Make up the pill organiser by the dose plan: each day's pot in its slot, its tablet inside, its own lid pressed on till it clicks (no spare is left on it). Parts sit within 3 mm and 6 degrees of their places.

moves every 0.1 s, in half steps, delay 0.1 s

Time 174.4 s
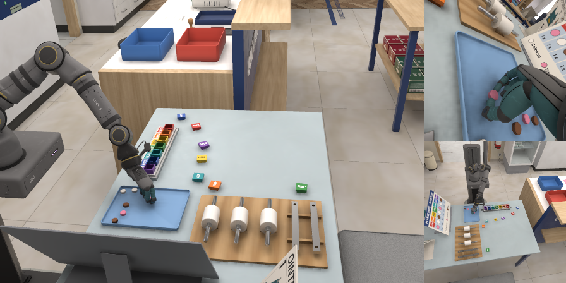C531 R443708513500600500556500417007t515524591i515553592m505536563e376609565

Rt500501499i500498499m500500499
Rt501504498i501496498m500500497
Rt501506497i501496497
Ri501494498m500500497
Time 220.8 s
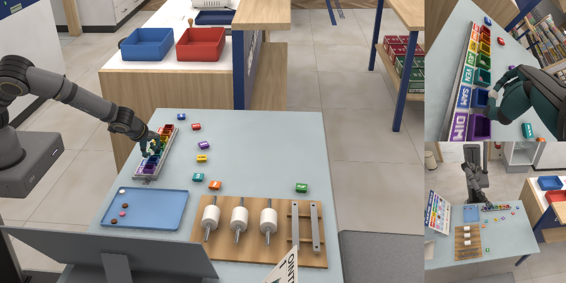C531 R442696560500600500562500578006t514525590i516551592m506538553e370603515

hold
hold
hold
R499510496
R499520493499500501500t501505499i500494497
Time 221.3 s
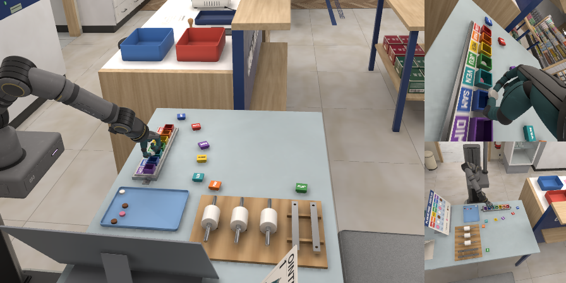C531 R442697560501600500562499578006t514525590i516551592m506538553e370603515

R499524493
R500518497t501504499i500495498
Rt500501499i501498499
Rt500500499i501501500
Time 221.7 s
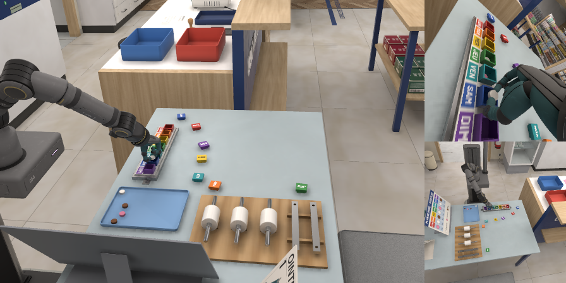C531 R442700559500600500562500578006t515525590i515551592m506538553e371605514

Rt500499499i501502500
Rt499498500i500502500
Rt499497501i500502500
Rt499496501i500503500
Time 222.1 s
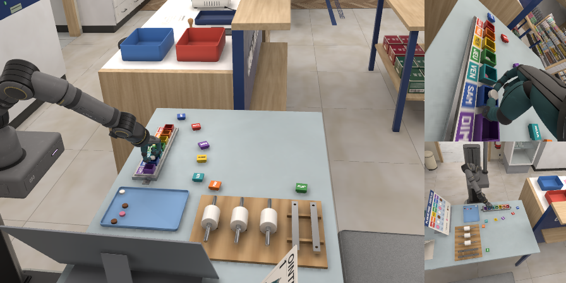C531 R442700559500600500562500578010t514523590i516554592m506538553e371605514

Rt500498500i500503500m500500502
Ri499503500m500499505
Rm500498506
Rm500499506
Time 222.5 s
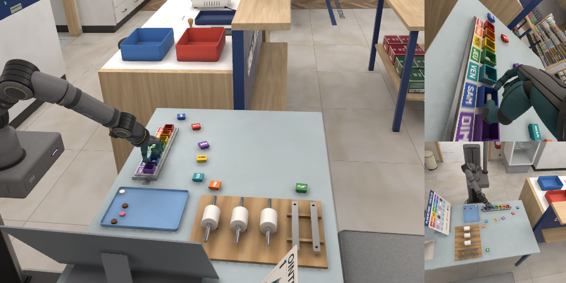C531 R442700559500600500562500578013t514521590i515557592m506536557e371605514

Rm500500505
hold
hold
R499466496t500496500i499504499
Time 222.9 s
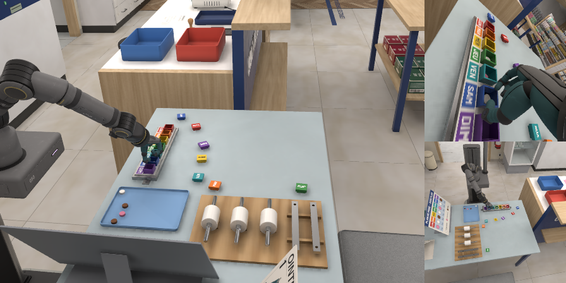C531 R442700559500600500562500578013t514521590i515558592m506536562e371605514

R496436484500502500500
R489430447500508500500i499504500
R481450409500516500500
R474476380501520501500
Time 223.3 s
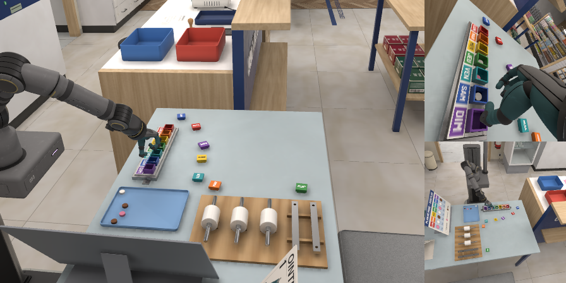C531 R440690552500600499565500576019t514517590i514562591m506536562e364599513

R472490369501522501500
R469498366500522500500e446490460
R469498366500524500500e449492465
R465500367500522500500
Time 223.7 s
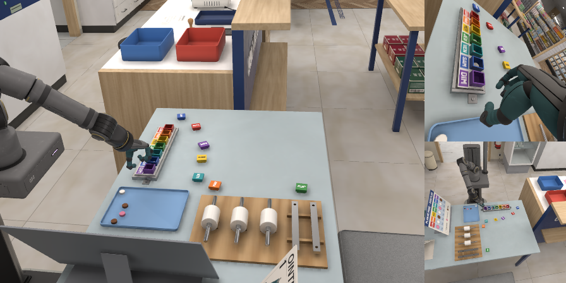C531 R435689529500600500575500566019t514517590i514562592m506536562e354596505

R463504371500520500500
R463520395500516500500
R468534424500514500500
R478532458
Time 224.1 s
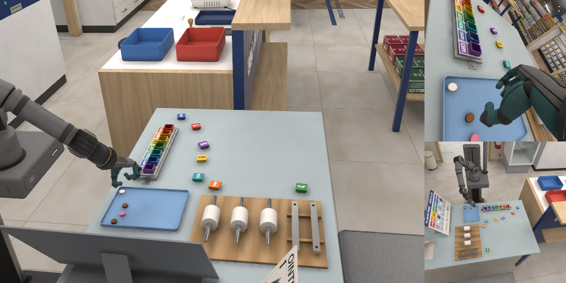C531 R428692509501600500582499557019t514517590i514562592m506536562e346598499

R490518480
hold
hold
hold
R500520500
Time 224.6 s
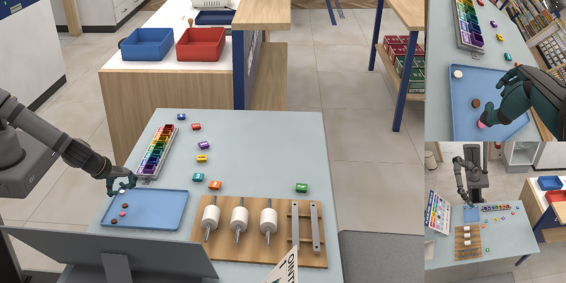C531 R427694507500600500583499556019t514517590i514562592m506536562e346599497

R500542500499500501500t500502500i500497500
R500558500
R501560499i500498500
R500552500t500502500i500498499
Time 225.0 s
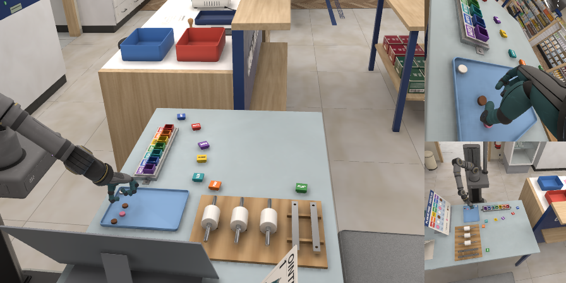C531 R427703507500600500583500556016t514519590i514560592m506536562e348604494

R500540500t500501500i500500499
R500524500i501500500
R500510500500500500500i500501500
hold
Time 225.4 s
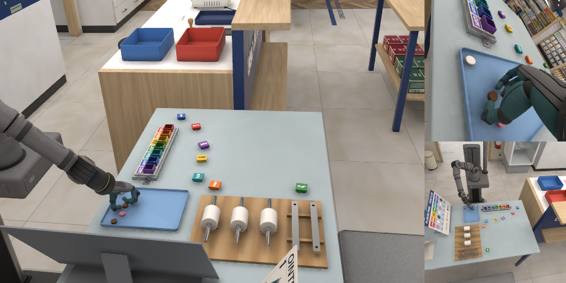C531 R427708507500600500583500556015t514520590i514559591m506536562e350608492

Rt500502500i500498500
Rt500504500i500496500
hold
Rt500504500i500496500
R501500499i500496500
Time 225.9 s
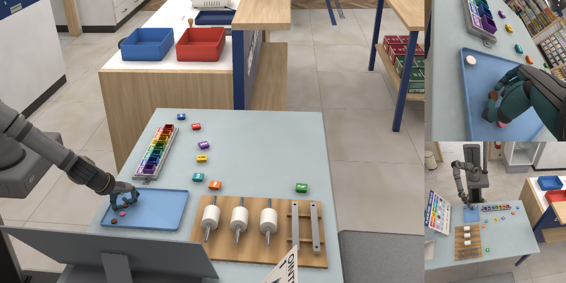C531 R427708507500600500583500556010t514523590i514556591m506536562e350608492

Ri500496500
Rt500502500i500496500
Rt500498500i500499500
Rt500501499i500498499m500500499
Rt501503498i501496498m500500497
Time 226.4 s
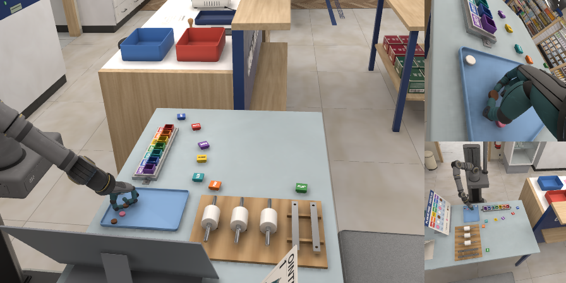C531 R427708507500600500583500556008t514524591i515553592m506536562e350608492

Rt501505498
Rt501506498i501494498m500500497
Rm500500497
hold
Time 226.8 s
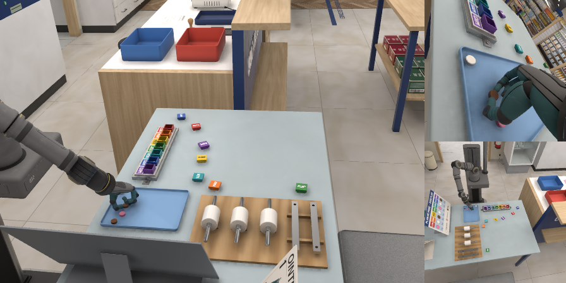C531 R427708507500600500583500556006t515525590i515551591m506537558e350608492

Rm500500497
hold
R500494500m500500497
R500468500
R500438503
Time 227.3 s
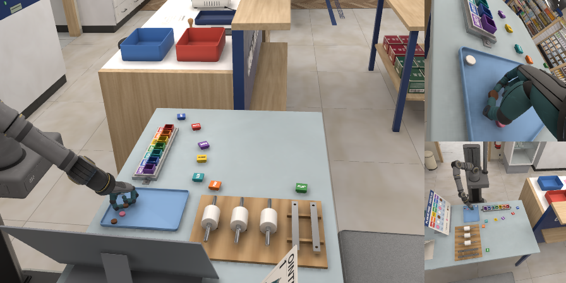C531 R427707507500600500583500556006t515526590i515552591m506537555e350607493

R505414517500496500500
R513410537500492500500m500501499
R521436570500484500500
R531466599501478501500
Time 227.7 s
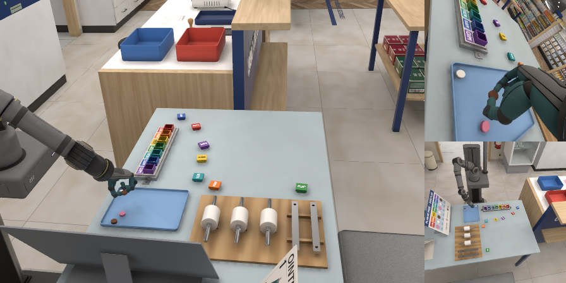C531 R428695509500600499582500557006t515526590i515552591m506537553e347599497

R538490615501476501500
R539498619500474500500
R537502620501472499500
R535506618501472499500
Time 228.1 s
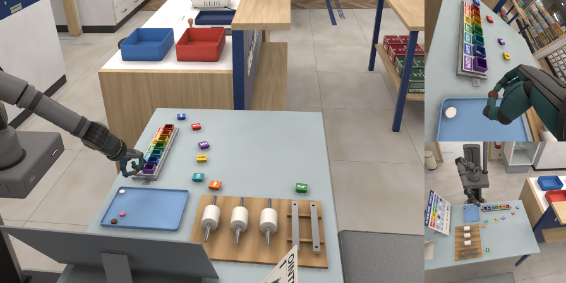C531 R435691530500600500572501570006t515526590i515552591m506538553e357598505

R531520599501478499500
R522534575500486500500
R512530543
hold
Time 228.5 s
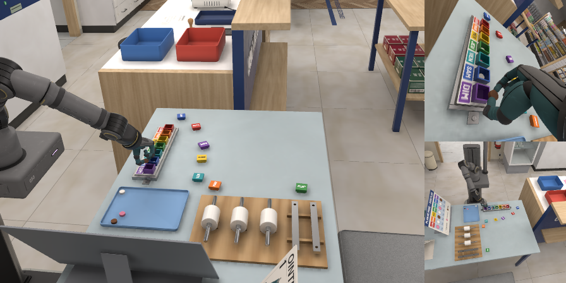C531 R440695547500600500562500578006t515526590i515552591m506538553e365603509

R501504504
hold
hold
R501510499
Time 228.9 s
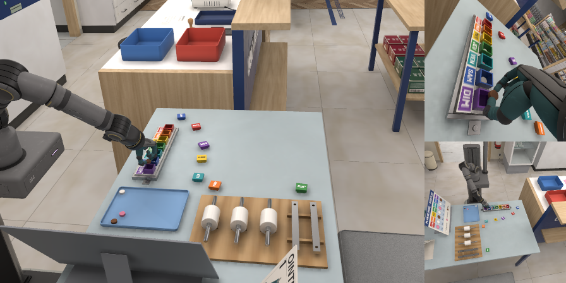C531 R440696548500600500562500579006t515526590i515552591m506538553e366603509

R500518497501500499500
R500522497
R500516497t500504499i501495498
R500510500t500501499i500498499
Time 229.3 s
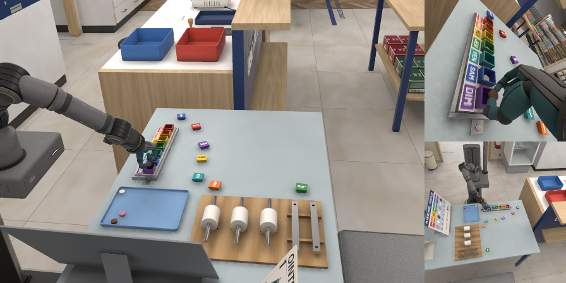C531 R440700548500600501562499579006t515526590i515552591m506538553e367605508

Rt500499500i500501500
Rt500499500
Rt500498500i500502500
Rt500497500i500502500
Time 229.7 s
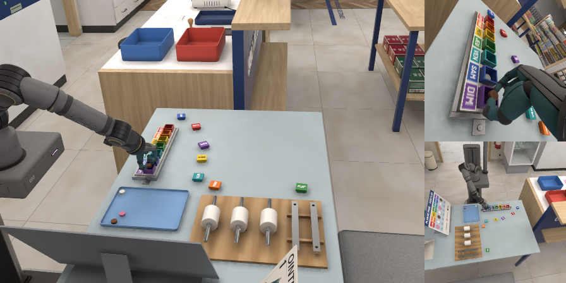C531 R440700548500600500562499579008t514524590i515553592m506538553e367606508

Rt500497500i500503500
Ri500503500m500500501
Rm500499505
Rm500500505
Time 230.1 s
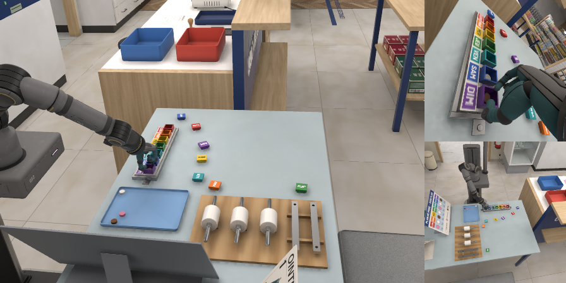C531 R440700548500600500562499579013t514521590i515556592m506537554e367606508

Rm500500505
Rm500500505
hold
Rm500500503
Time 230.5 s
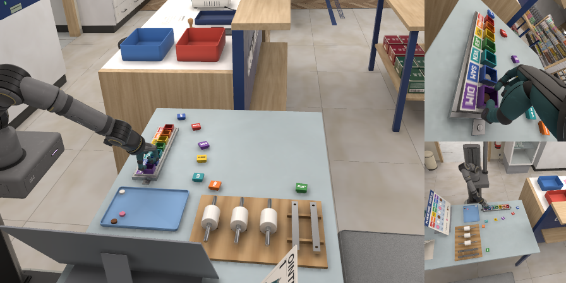C531 R440700548500600500562499579013t514521590i515557592m506537560e367606508

R500494500
R500468500
R499438499
R499412499
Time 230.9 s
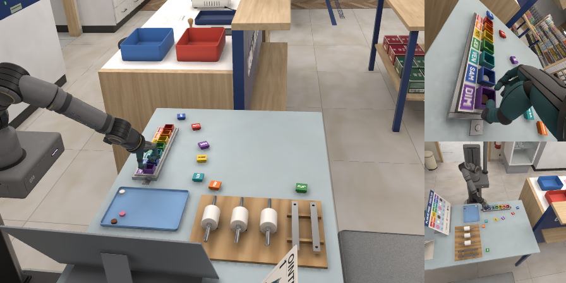C531 R440697548500600500562499578013t514521590i515557592m506537562e366605508

R499408499
R500432500
hold
hold
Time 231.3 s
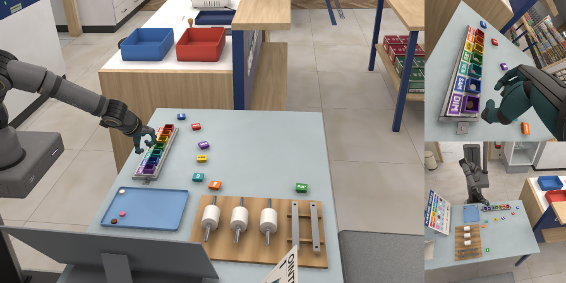C531 R440683548501600500562499579013t514521590i515557592m506537562e361597511

hold
hold
Rt503502501i499503502m500499501
Rt521513502i499515507m499499513
Rt536528496i501542503m498524539
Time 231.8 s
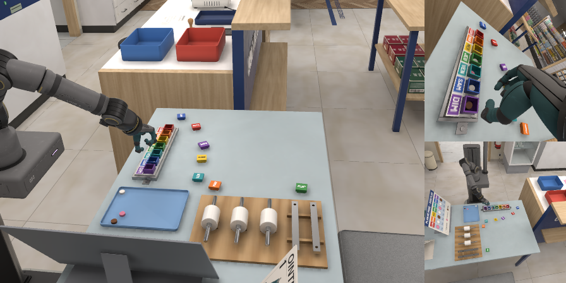C531 R440683548500600500562499579012t519524592i514561595m505536565e360596512

Rt538543484i503552494m497569538
Rt521550474i506543487m499586514
Rt498544473i507523488m500569490
Rt491527482i506509493m501532484
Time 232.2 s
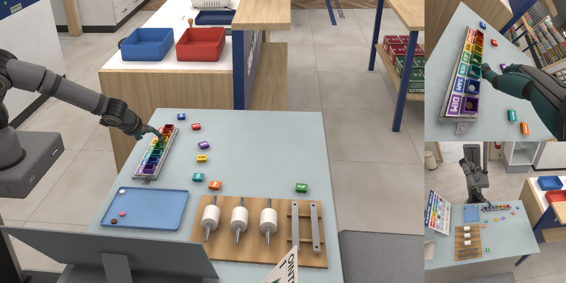C531 R440683548500600500562499579027t558574571i519614588m503615598e360596512

Rt491511493i502500500m501508494
Rt497496503i496482514m500482510
Rt494482510i493455522m500440511
Rt486470511i494434517m501421486
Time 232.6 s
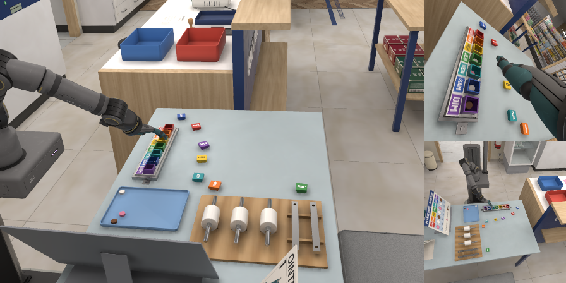C531 R440683548500600500562499579015t549583566i519608593m504614598e360596512

Rt475462502i497441506m502434464
Rt476467496i500462498m503468463
Rt483480494i500485497
Rt492490497i500495499m500498493
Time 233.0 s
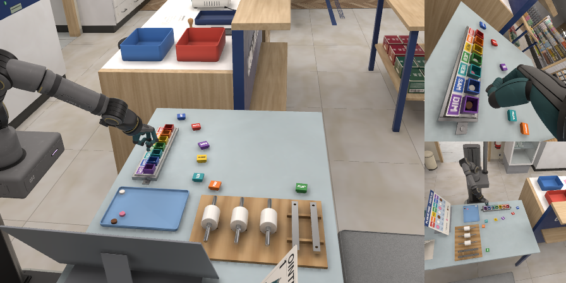C531 R440683548500600500562499579000t523542570i514544606m505537567e360596512

Rm500499495
R504504516500490500500t499498498
R508514547500468500500t499499499i500498499
R512524578500446500500t499499499m500500499
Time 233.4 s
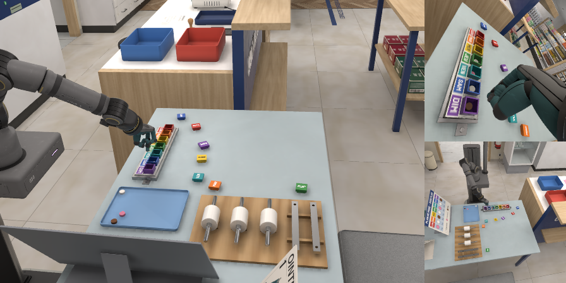C531 R441684551500600501557499582000t520538568i514541605m505536563e363598512

R513532597499428501500t498499500i500499500
R513538594500432500500
R509546578500450500500i500499500
R505550550509470498500i500499500
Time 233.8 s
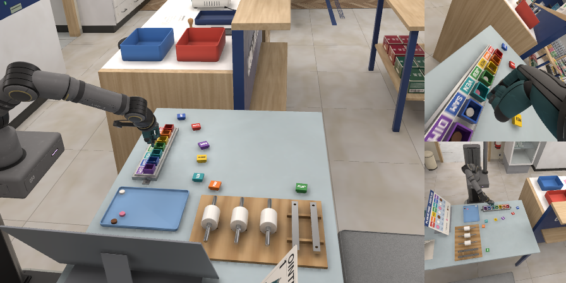C531 R443690567500600500521500598000t518537568i514540605m505536562e375609516

R496550520523486495500
R493544498528496496500
R493536493i500501500
R497526497
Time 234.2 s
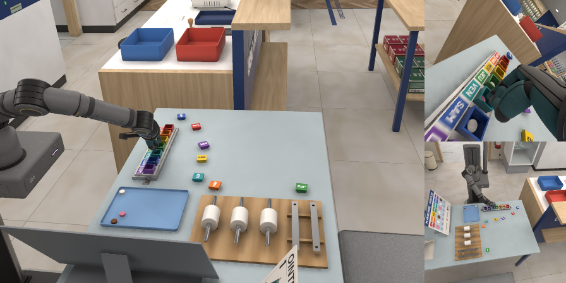C531 R443699570501599513515487598000t518537568i515539604m505536562e378619511

R499518499i500501500
R503510500
R508504506i500501501
R510500507
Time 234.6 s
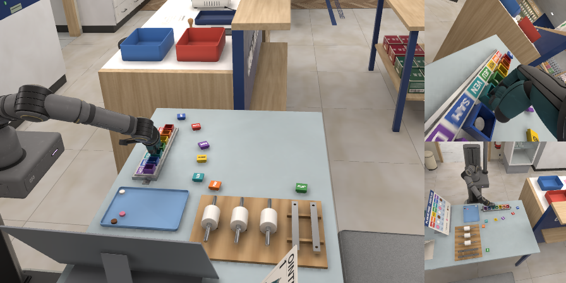C531 R443701570502599514515486598000t518537568i515538604m505536562e378621511

hold
R504498502i499502501
R501494499i499503501
R500486500
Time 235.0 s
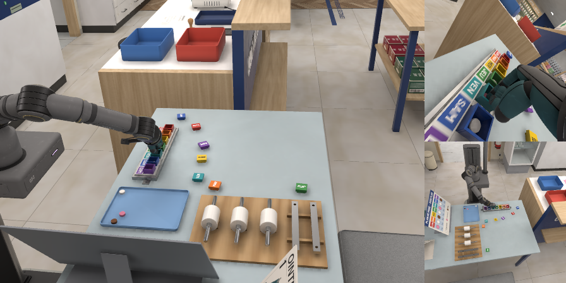C531 R444701571502599513515487598000t518537568i514540605m505536562e379621512

R500474500
R500468500497500500500i500501500
R500468500490500501500
R500470503483500502500
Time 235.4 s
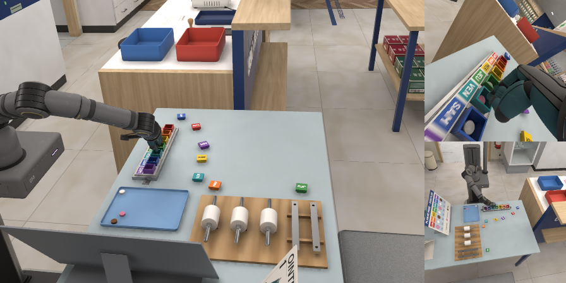C531 R444696571501599511515489598000t518537568i515539604m505536562e378618513

R500472503479500503500i500501501
R500476503480500502500
R500484500
hold
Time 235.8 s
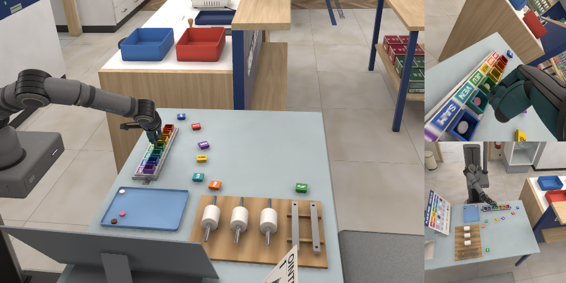C531 R444692571500600500515500599000t518537568i515539604m505536562e378612518

hold
hold
R503492524
R506486554
R511488585
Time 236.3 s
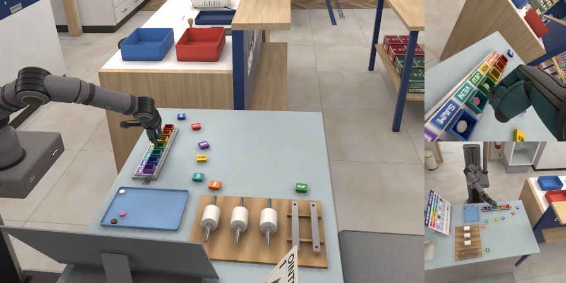C531 R444691573500600500515500599000t518537568i515540604m505536562e378612520

R511498598
R510514594
R510526575504500499500
R508538544517500498500
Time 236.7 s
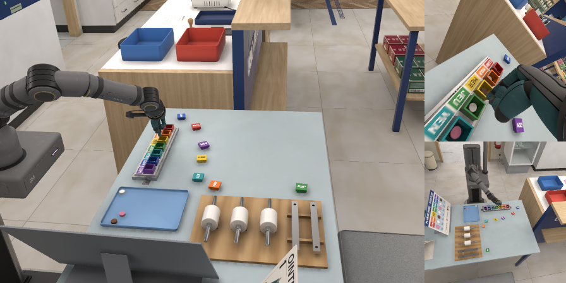C531 R446692590500600500515500599000t518537568i515540604m505536562e383615530

R511542515528500496500
R507538499527500497500
R504532496
R501522499
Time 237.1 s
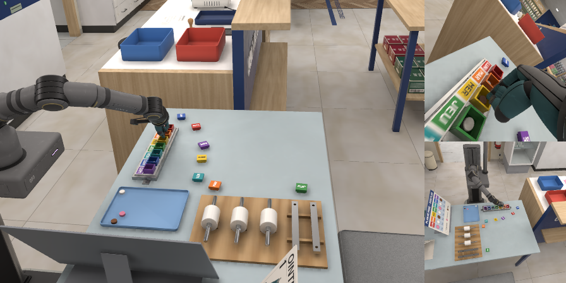C531 R448699594501599513515487598000t518537568i515540604m505536562e385624526

R499514499
R493506495
R489502494
R489502494
